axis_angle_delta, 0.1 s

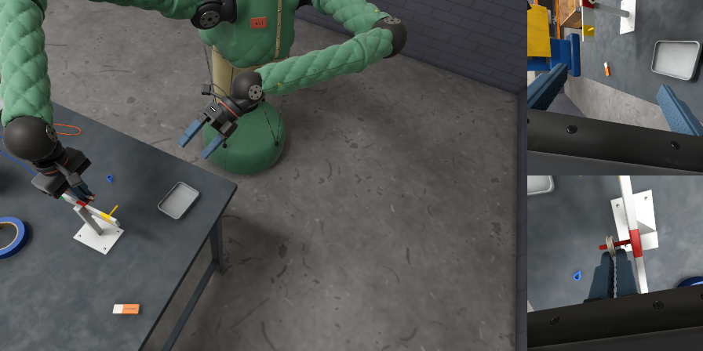R 690 -801 151, 13 11 -99, 63 -78 0, 5. L 702 -508 214, 25 -83 -50, -15 48 -87, 110. Camera 1212 -634 904, -44 31 -84, 44 89 9

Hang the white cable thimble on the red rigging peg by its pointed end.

right position: 0.0 0.0 0.0; rotation: -0.83 -0.56 0.03 0.3; gripper: 2.0
left position: 0.0 0.0 0.0
